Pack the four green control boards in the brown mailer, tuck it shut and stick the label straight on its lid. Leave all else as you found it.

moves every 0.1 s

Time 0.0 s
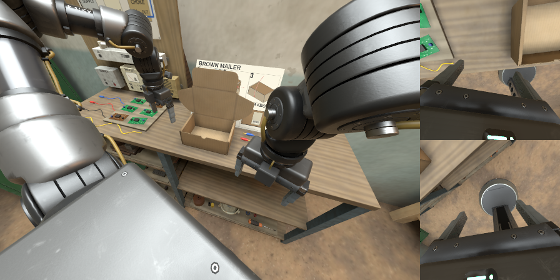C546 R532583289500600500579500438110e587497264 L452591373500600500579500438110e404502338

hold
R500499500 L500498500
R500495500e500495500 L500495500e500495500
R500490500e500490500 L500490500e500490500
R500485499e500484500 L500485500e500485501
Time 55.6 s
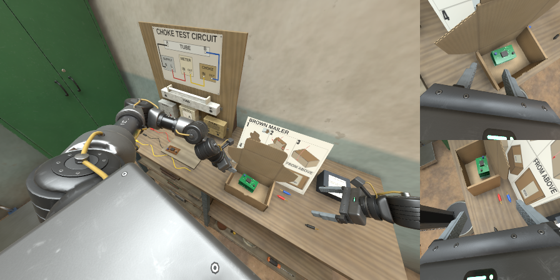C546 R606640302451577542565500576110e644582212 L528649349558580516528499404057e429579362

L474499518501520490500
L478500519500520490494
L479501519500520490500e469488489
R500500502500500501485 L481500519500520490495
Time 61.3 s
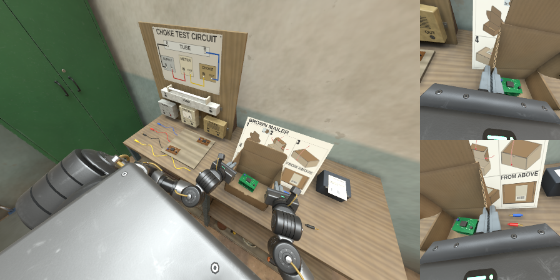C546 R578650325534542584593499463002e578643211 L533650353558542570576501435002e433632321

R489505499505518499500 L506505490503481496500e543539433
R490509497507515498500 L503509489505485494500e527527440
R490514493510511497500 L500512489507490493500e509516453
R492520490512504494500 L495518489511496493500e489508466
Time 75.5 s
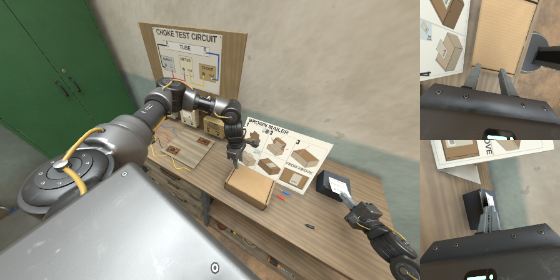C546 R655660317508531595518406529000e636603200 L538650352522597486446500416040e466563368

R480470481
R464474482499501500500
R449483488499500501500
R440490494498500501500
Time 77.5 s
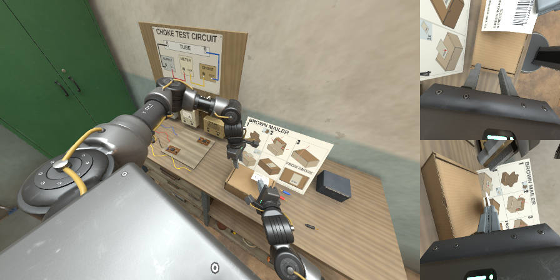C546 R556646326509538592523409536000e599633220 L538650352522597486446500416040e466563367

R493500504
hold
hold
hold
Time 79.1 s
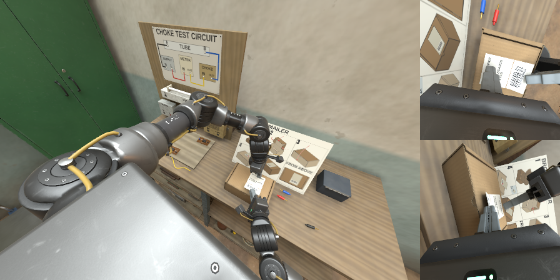C546 R552663323509538592523409535000e592638215 L565663340521597486446500416000e494572358

hold
hold
L500500500
L500501500
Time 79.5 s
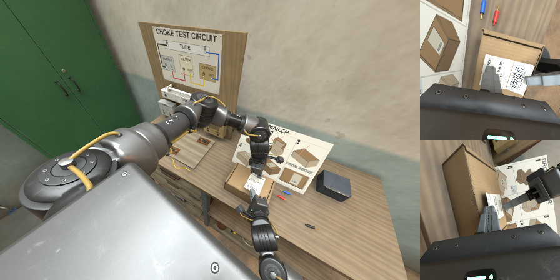C546 R552663323510538592523409535000e592638215 L565663340522597486446500416000e494572358

R500498500 L500507500
R500496500500500500512 L500513500
L500511500
L500505500
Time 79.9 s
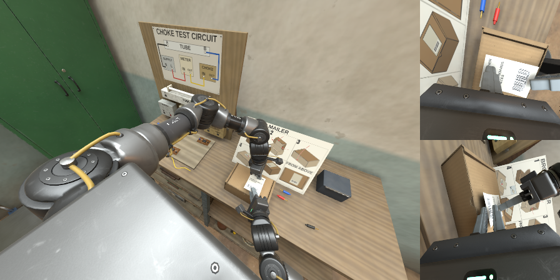C546 R552662323510538592523409535012e592638215 L565665340522597486446500416000e494574357

hold
R500499499
R496496494
R493492487500500500506e498501495 L500503500
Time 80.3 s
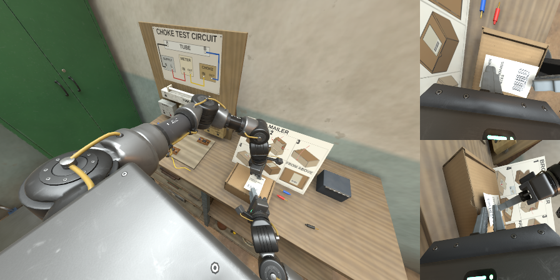C546 R551661321509538592523409535018e592638215 L565665340522597486446500416000e494574357

R500490481 L500498500
R513489479500500500512 L498493497
R528489476 L490491484
R537488474500500500512 L483494472
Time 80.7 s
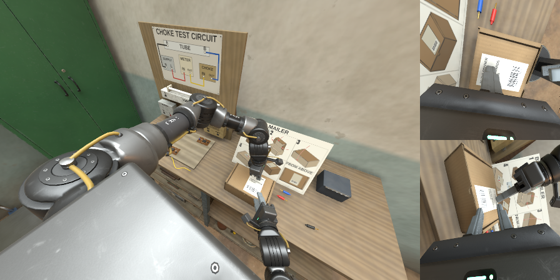C546 R555657313509538592523409536030e596637208 L564664338522597486446500416000e493573357

R542487473 L484505475
R543487473500500500512e543476471 L493512489
R543487474e543472472 L499512498
R542489476500500500506e540470471 L501505501
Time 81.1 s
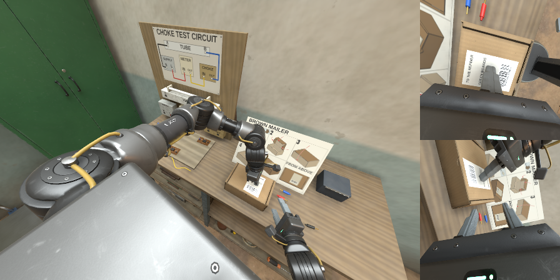C546 R571652303510539592523409536054e613628197 L560666332522597486446500416000e491576358

R535491480e531474475 L500498500
R525493484e522479480 L499492498
R514495491 L491490485
L482493473
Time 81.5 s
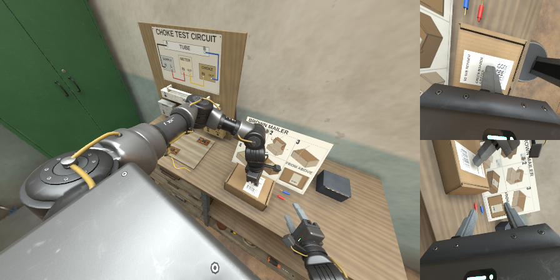C546 R582649296509539592523409536060e622620188 L558663328522597486446500416000e489575359

L483505476
L492513489e499508498
L499513498
hold
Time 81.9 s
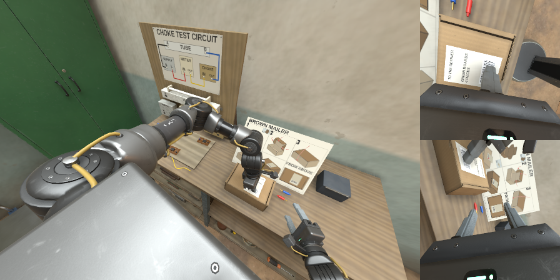C546 R582649296510538592523409536060e623619188 L555666324522597486446500416000e489578359

L500504500
hold
hold
L499489502
L495475506500500500521
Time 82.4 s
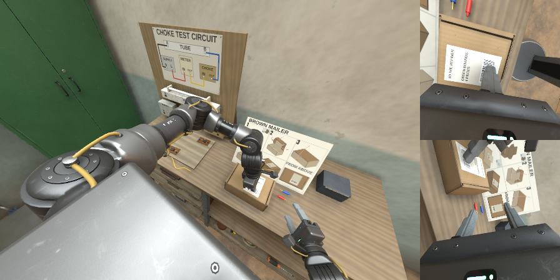C546 R582649296510539592523409536060e622619188 L554664324522597486446500416000e488577359

L486465517500500500500
L473467527500500500540
L467470535
L465472538499500500540e457474515
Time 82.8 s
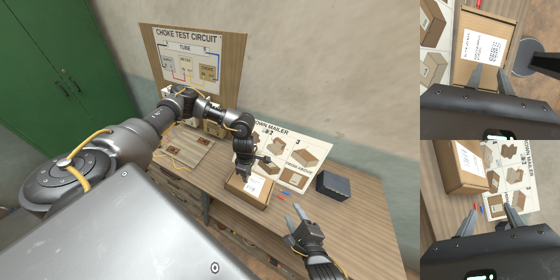C546 R582649296509538592523409536060e623619188 L545651335522597487447501416041e477568365

L466472539
L467473537500500501522
L472477530
L478483522500500500500
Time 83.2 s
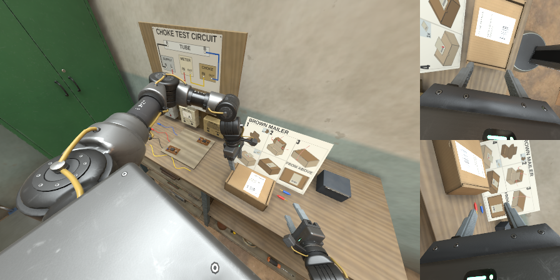C546 R582649296509538592523409536060e622619188 L533641348522597487447500415070e461559369

L488490512
L495497505
L500500501
hold
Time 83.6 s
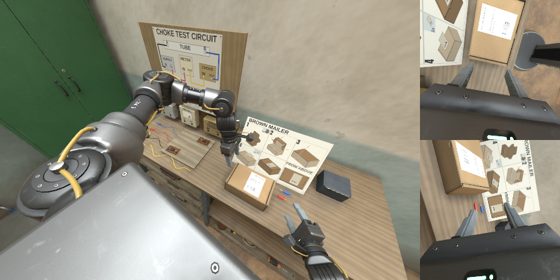C546 R582649296510539592523409536060e622619188 L531640351522597486447500415070e457557369

hold
hold
hold
hold
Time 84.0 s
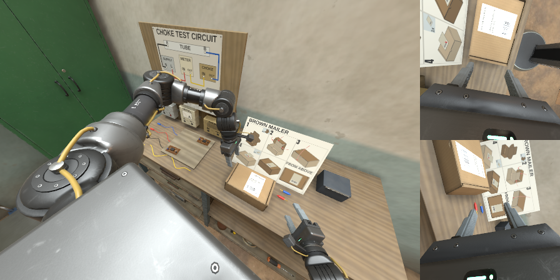C546 R582649296510539592523409536060e623619188 L531640351522597486447500415070e457557369

hold
hold
hold
hold
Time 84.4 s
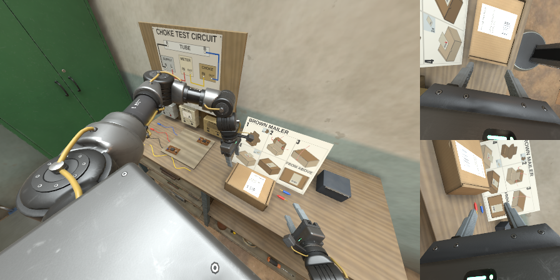C546 R582649296510539592523409536060e622619188 L531640351522597486447500415070e457557369

hold
hold
